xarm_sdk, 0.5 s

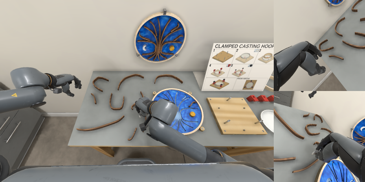R 376 -29 73, 2 1 -100, 85 52 3, 4, tips 17 38 123, 25 59 124, 6 58 124, -14 42 56. L 482 327 135, 0 0 -100, -97 26 0, 38, tips 17 -20 124, 26 -74 125, 6 -74 125, -13 -40 67. Base. Camera 124 -1 610, 59 -1 -81, -2 -100 0
right.set_servo_cartesian([375.7, -29.5, 73.3, 178.4, 0.0, 121.3])
right.set_gripper_position(37)
right.move_thumb(16.8, 37.8, 122.9)
right.move_index(24.6, 59.2, 124.1)
right.move_middle(5.6, 57.6, 124.1)
right.move_ring(-13.5, 42.5, 56.2)
left.set_servo_cartesian([482.3, 327.2, 135.4, -179.9, 0.2, -105.0])
left.set_gripper_position(336)
left.move_thumb(17.1, -19.7, 123.7)
left.move_index(26.0, -74.4, 125.0)
left.move_middle(5.6, -73.8, 124.6)
left.move_ring(-13.1, -40.1, 66.7)
base.move(0.0, 0.0, 0.0)

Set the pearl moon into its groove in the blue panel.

right.set_servo_cartesian([382.7, -98.8, 74.0, 178.3, -0.6, 159.2])
right.set_gripper_position(0)
right.move_thumb(20.9, 64.6, 110.7)
right.move_index(23.6, 45.5, 118.7)
right.move_middle(5.6, 45.1, 117.8)
right.move_ring(-13.3, 42.1, 56.9)
left.set_servo_cartesian([482.2, 327.1, 135.5, -180.0, 0.3, -105.0])
left.set_gripper_position(335)
left.move_thumb(17.1, -18.9, 123.7)
left.move_index(26.2, -74.5, 125.0)
left.move_middle(5.6, -73.7, 124.6)
left.move_ring(-13.1, -40.1, 66.8)
